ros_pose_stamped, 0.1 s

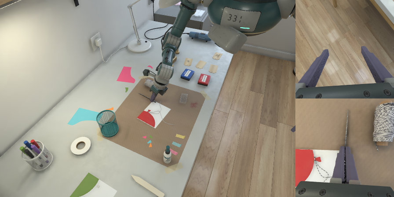R 281 -287 796, -6 -32 -94, -98 20 0, 1. L 343 331 942, 44 -29 -85, -48 -87 5, 80. Camera 890 33 1533, -59 -34 -73, -46 89 -4
right_pose: {position: {x: 0.2807, y: -0.2870, z: 0.7957}, orientation: {x: 0.624, y: -0.763, z: 0.106, w: 0.128}}
right_gripper: {position: 0.0009}
left_pose: {position: {x: 0.3434, y: 0.3309, z: 0.9416}, orientation: {x: 0.932, y: -0.234, z: 0.259, w: 0.092}}
left_gripper: {position: 0.0800}

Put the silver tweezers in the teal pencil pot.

right_pose: {position: {x: 0.2819, y: -0.2876, z: 0.8016}, orientation: {x: 0.622, y: -0.765, z: 0.107, w: 0.127}}
right_gripper: {position: 0.0001}
